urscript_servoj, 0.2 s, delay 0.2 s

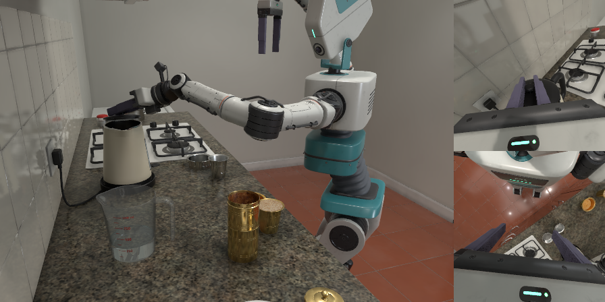R joints 160 -10 -112 47 -17 115 -120, 300 54 431, 0 0 -100, 0 100 0, 128. L joints 113 79 -102 98 -126 41 31, 646 500 250, 92 14 -36, 6 -97 -22, 23. Torso joints 349. Camera -182 1325 492, 43 -84 -32, -89 -46 0
servoj([2.7862, -0.1722, -1.9626, 0.8187, -0.2919, 2.0099, -2.0980]) # right
rq_move(0) # right
servoj([1.9636, 1.3844, -1.7747, 1.7188, -2.2013, 0.7171, 0.5395]) # left
rq_move(209) # left
set_torso([0.349])

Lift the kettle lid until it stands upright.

servoj([2.7849, -0.1759, -1.9627, 0.8122, -0.2921, 2.0130, -2.0988]) # right
servoj([2.0984, 1.2006, -1.8393, 1.5962, -2.0720, 1.0000, 0.2883]) # left
rq_move(255) # left
